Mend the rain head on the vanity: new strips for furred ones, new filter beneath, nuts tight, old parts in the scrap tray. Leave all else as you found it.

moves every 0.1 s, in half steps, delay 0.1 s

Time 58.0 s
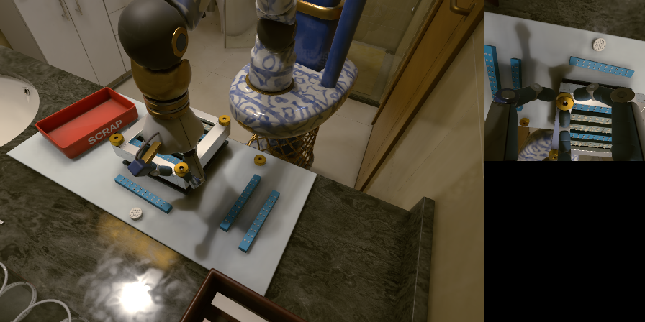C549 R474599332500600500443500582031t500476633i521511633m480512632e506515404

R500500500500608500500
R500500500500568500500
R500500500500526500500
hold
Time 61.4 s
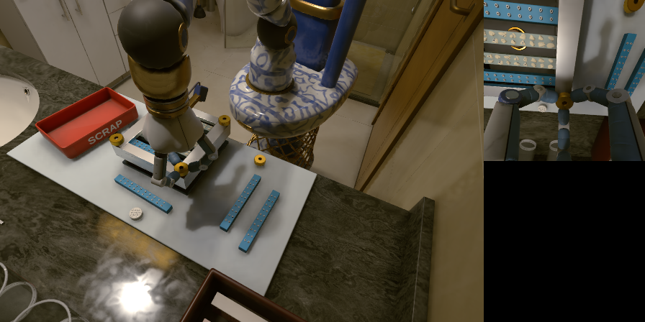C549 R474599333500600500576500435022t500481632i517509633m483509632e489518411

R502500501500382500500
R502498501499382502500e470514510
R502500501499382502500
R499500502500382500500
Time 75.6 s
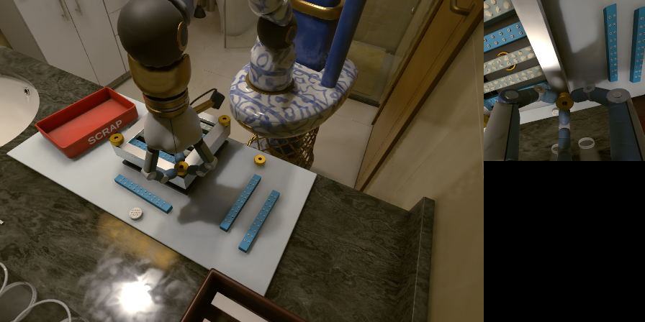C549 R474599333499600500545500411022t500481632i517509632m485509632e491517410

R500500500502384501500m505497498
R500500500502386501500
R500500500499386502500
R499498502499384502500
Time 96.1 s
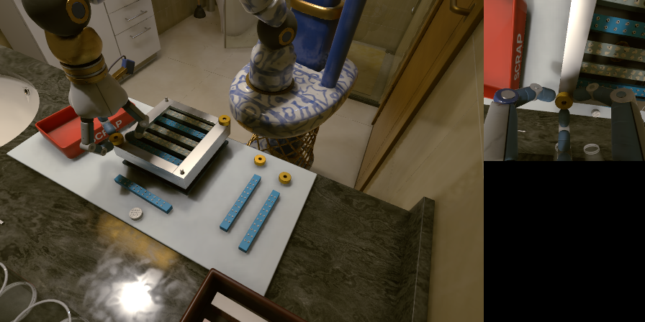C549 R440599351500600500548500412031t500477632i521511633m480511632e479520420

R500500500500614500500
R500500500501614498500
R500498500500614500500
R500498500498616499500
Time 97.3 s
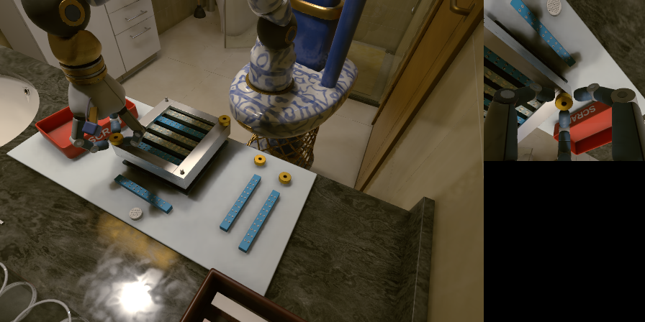C549 R439599350500600500407500535032t500476632i521512632m479512633e489517412

R500500500498614499500
R500500500498614499500
R500500500500616500500
R500500500500608500500
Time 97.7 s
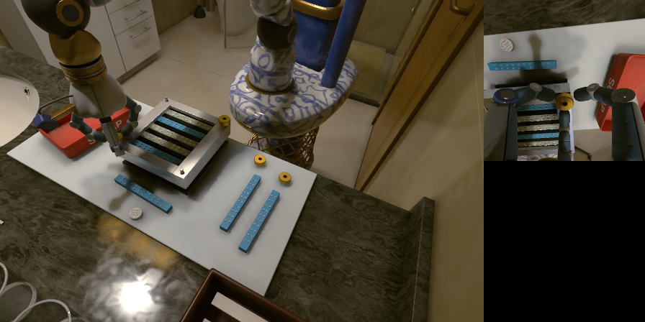C549 R439599350500600500464500593032t500476632i521512632m479512633e492517409

R500500500500568500500
hold
hold
R500500500500500500500
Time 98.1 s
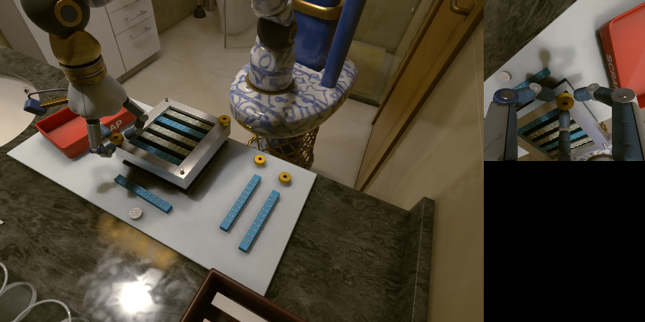C549 R439599350500600500505500600032t500476632i521512632m479512633e494518407

hold
Rt500503500i498499500m502499500
Rt500505500i496498500m504497500
Ri496498500
Rt500503500i496498500m504498500
Rt500503501i496498500m501500500
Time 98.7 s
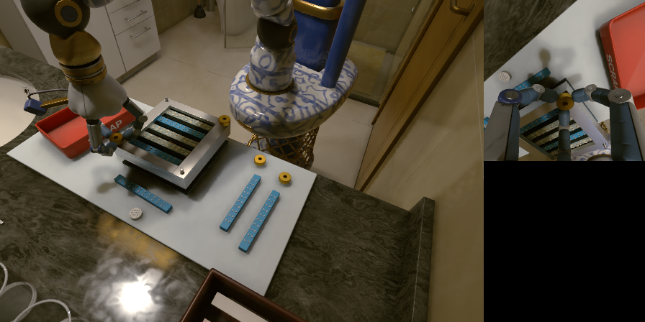C549 R439599350500600500505500600024t500481632i517510633m482510633e494518407

Ri500501500
Rt500499500i498499499m502499499
Rt500501498i495497497m506497497
R500500500500492500500
R500500500500452500500
R500500500500408500500m505497497
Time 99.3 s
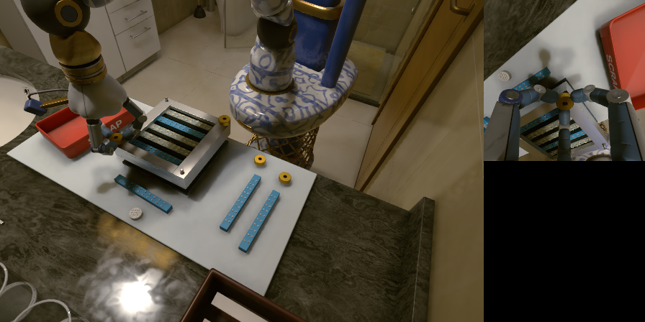C549 R439599350500600500498500600022t500482632i516509633m483510633e494517408

R500498500500388500500e480498517
R500498500502384501500
R500498500500384500500
R500498500500384500500m506499498
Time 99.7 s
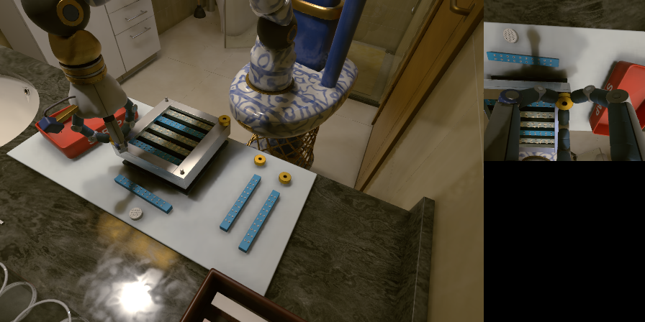C549 R439599351500600500426500568022t500482632i516510632m482509633e490517411

R500498500500384500500
R500500500500382500500i497497498
R500500500500382500500
R500498500502384501500
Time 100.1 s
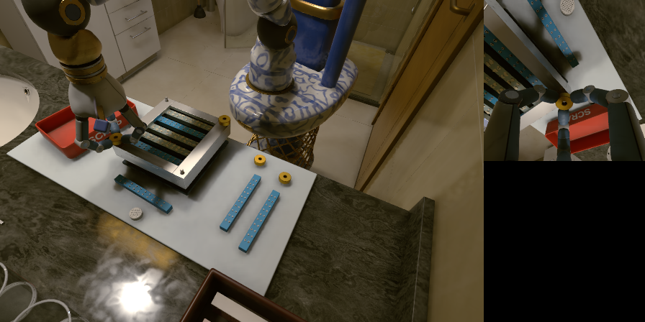C549 R440599351500600500400500499022t500481632i516509632m483509633e488517413

R500498500502384501500m505500497
R498498499500382500500e476506516
R500498500500382500500
R500498500500384500500
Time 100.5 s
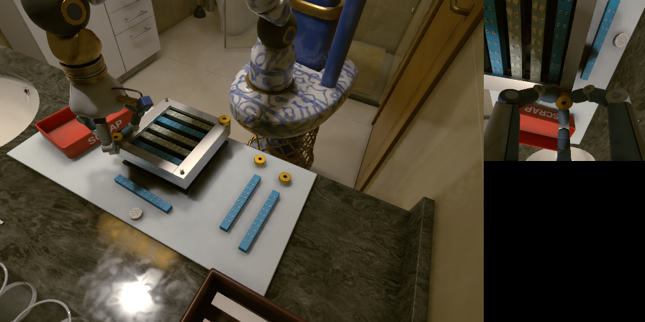C549 R440599351500600500444500417022t500481632i516509632m484509632e483518417

R500500500500384500500
R500500500500384500500
R500498500502384501500
R500498500502382501500
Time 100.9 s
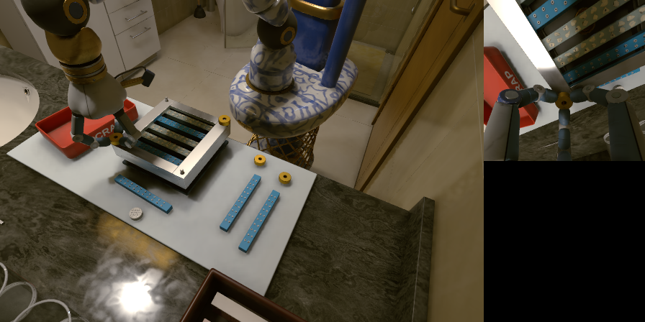C549 R440599351500600500516500401022t500481632i516509632m484509632e480519419

R500498500500382500500e476512516
R500498500500384500500t500503498
R500500500500384500500m503498499
R500500500500384500500
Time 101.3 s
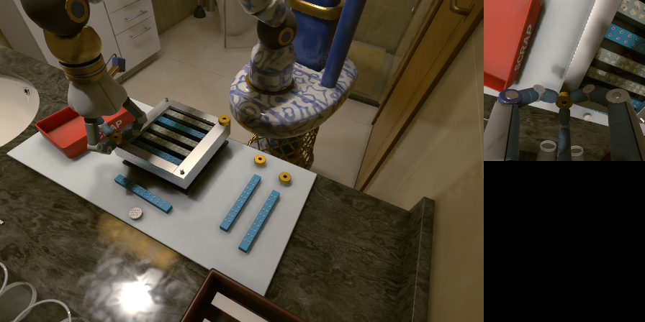C549 R440599351500600500590500457022t500481632i516509633m484510632e475522422

R500498500500384500500
R500498500499382502500
R500498500499382502500e473518515
R500500500500392500500i497496497
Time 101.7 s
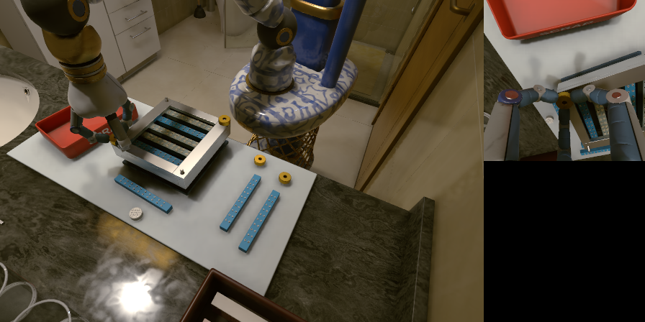C549 R440599351500600500595500530022t500481632i516509633m484509633e472524425

R500500500500432500500
R500498500500474500500
hold
hold
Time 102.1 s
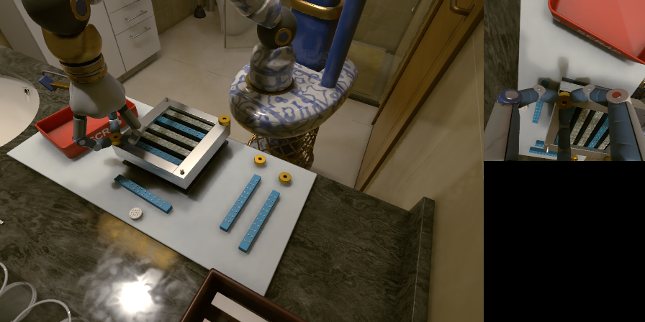C549 R440599351500600500567500574022t500481632i517509632m484509633e468527427

R500500500500506500500t500502499i497498498m502499499
R500500500500516500500t500501500i499499500m501499500
R500498500500552500500t500499500i501500500m499500500
R500498500500592500500t500498500i501501500m499500500
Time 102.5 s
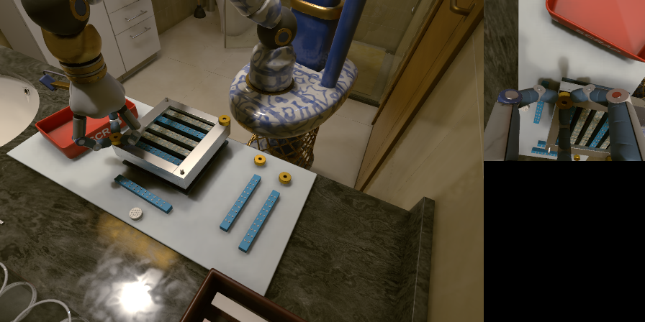C549 R440599351500600500574500567022t500481632i517509633m484510633e469526426

R500500500500610500500t500498500i502501500m498501500
R500500500500614500500t500498500i502502500m498501500
R500500500500614500500t500498500i502502500m497501500
R500498500500614500500t500498500m497501500
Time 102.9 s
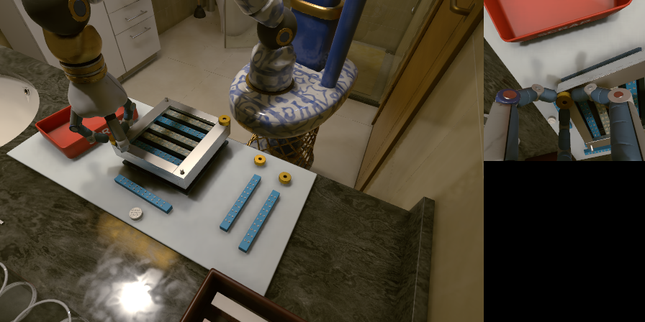C549 R440599351500600500600500494027t500478632i519510633m481511633e474522423

R500500500500614500500
R500500500498614499500
R500500500498614499500i501501500
R500498500501614498500t500499501e514494489
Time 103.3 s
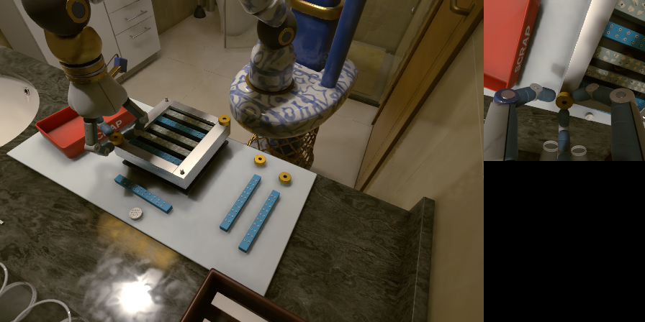C549 R440599351500600500570500428031t500477632i520511633m479511633e478520421

R500500500501614498500
R500500500500614500500
R500500500500614500500
R500498500498614499500
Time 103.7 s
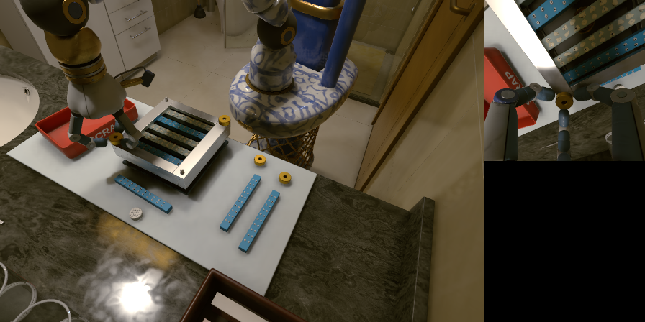C549 R440599351500600500483500402032t500476633i521512633m479511633e482519417

R498500499498614499500
R500500500500614500500
R500500500500614500500
R500498500500614500500
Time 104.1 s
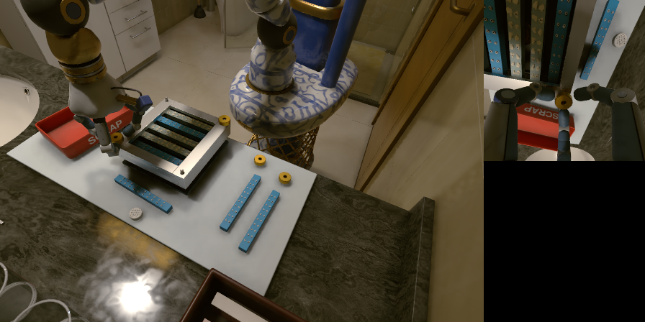C549 R439599350500600500421500439032t500476633i521512633m479511633e485518415

R500498500500614500500
R500500500500614500500e511498493
R500500500498614499500
R500500500498614499500
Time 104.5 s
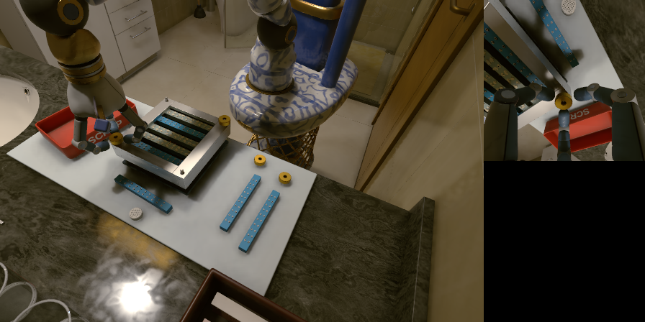C549 R439599350500600501402500518032t500476633i521512633m479511633e488517412

R502500501500614500500
R500500500500614500500
R500500500500614500500
R500500500500606500500
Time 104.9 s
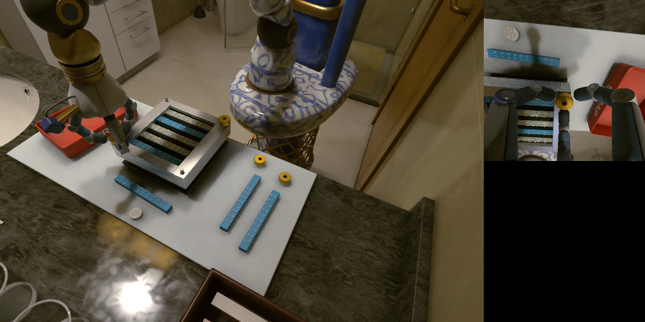C549 R439599350500600500457500590032t500476633i521512633m479511633e492517409

R500500500500568500500
R500500500500526500500
hold
hold
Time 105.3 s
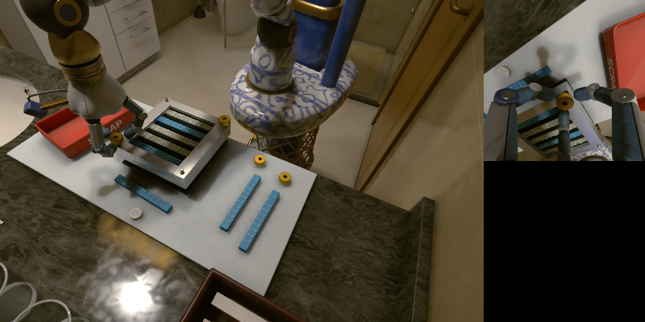C549 R439599350500600500497500600032t500476633i521512633m479511633e494517408

Rt500503500i497498500m503499500
Rt500506500i495497500m505498500
Rm505498500
Rt500504499i495497499m505497499
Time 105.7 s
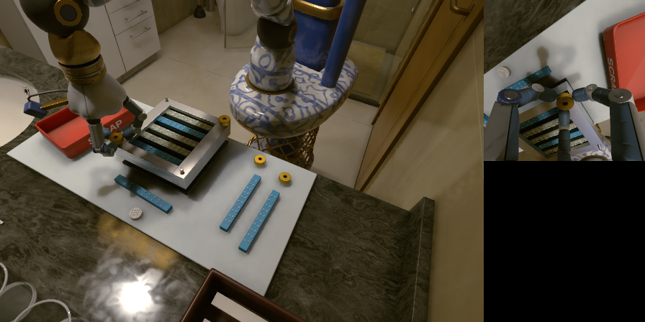C549 R439599350500600500497500600024t500481633i518510633m482510634e494517408

Rt500503499i499500499m500500499
Rt500500499i497499498m503498498
Rt500501498i494497496m506497496
hold
R500498500500492500500i496498498m505497497
R500498500500452500500t500501500i497499499m504498498
R500498500500410500500
